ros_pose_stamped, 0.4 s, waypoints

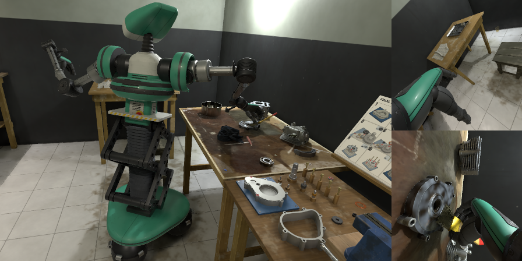R 362 -611 52, -26 -69 -68, 94 -35 0, 37, tips 14 20 124, 20 72 125, 4 72 126, -13 67 121, -28 68 109. L 242 677 227, 0 0 -100, -100 0 0, 96, tips 15 12 123, 21 -106 124, 4 -106 125, -13 -107 122, -28 -104 102. Base. Camera -1135 -585 581, 89 22 -39, 27 -96 6
right_pose: {position: {x: 0.3624, y: -0.6112, z: 0.0524}, orientation: {x: 0.753, y: 0.521, z: -0.329, w: 0.229}}
right_gripper: {position: 0.0366}
right_thumb: {thumb_x: 0.0142, thumb_y: 0.0203, thumb_z: 0.1243}
right_index: {index_x: 0.0203, index_y: 0.0716, index_z: 0.1253}
right_middle: {middle_x: 0.0037, middle_y: 0.0722, middle_z: 0.1255}
right_ring: {ring_x: -0.0126, ring_y: 0.0666, ring_z: 0.1213}
right_little: {little_x: -0.0277, little_y: 0.0675, little_z: 0.1093}
left_pose: {position: {x: 0.2419, y: 0.6772, z: 0.2272}, orientation: {x: -0.707, y: 0.707, z: -0.001, w: 0.000}}
left_gripper: {position: 0.0960}
left_thumb: {thumb_x: 0.0150, thumb_y: 0.0120, thumb_z: 0.1231}
left_index: {index_x: 0.0211, index_y: -0.1057, index_z: 0.1242}
left_middle: {middle_x: 0.0040, middle_y: -0.1062, middle_z: 0.1253}
left_ring: {ring_x: -0.0126, ring_y: -0.1069, ring_z: 0.1215}
left_little: {little_x: -0.0281, little_y: -0.1044, little_z: 0.1022}
base: {forward: 0.0000, left: 0.0000, turn_left: 0.000}

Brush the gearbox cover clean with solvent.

right_pose: {position: {x: 0.3472, y: -0.6418, z: 0.0758}, orientation: {x: 0.754, y: 0.517, z: -0.333, w: 0.230}}
right_gripper: {position: 0.0230}
right_thumb: {thumb_x: 0.0156, thumb_y: 0.0583, thumb_z: 0.1104}
right_index: {index_x: 0.0201, index_y: 0.0483, index_z: 0.1183}
right_middle: {middle_x: 0.0041, middle_y: 0.0575, middle_z: 0.1199}
right_ring: {ring_x: -0.0115, ring_y: 0.0637, ring_z: 0.1211}
right_little: {little_x: -0.0276, little_y: 0.0674, little_z: 0.1093}
left_pose: {position: {x: 0.2420, y: 0.6772, z: 0.2271}, orientation: {x: -0.707, y: 0.707, z: 0.000, w: 0.000}}
base: {forward: 0.0002, left: 0.0000, turn_left: 0.000}
